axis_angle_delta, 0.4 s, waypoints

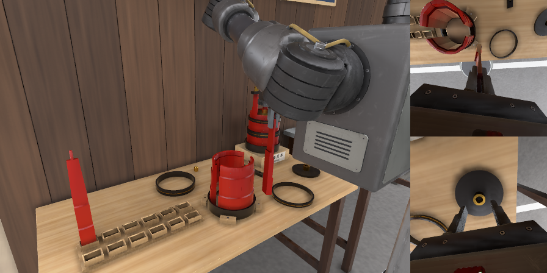R 498 -469 76, 0 0 -100, -1 -100 0, 54. L 404 -72 354, -1 0 -100, -30 -95 0, 9. Base. Camera -191 620 631, 78 -52 -35, -56 -83 0

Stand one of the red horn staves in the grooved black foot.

right position: 0.0 0.1 0.0; rotation: 0.51 -0.33 0.79 0.7
left position: 8.3 0.7 -0.4; rotation: -0.02 -0.03 1.00 16.3; gripper: 0.6
base: 0.0 0.0 0.0
